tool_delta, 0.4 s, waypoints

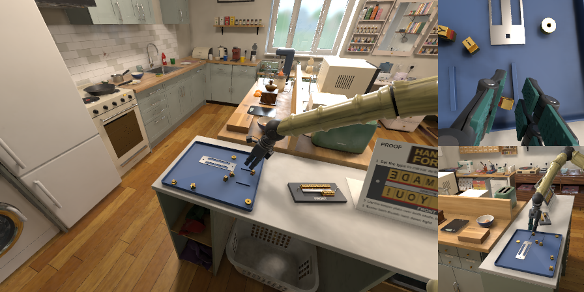R 160 553 624, -27 94 23, 65 1 76, 24. Base. Camera 1507, 0 59 81, 100 0 0

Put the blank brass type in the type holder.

R491502526498501503500 B500500500
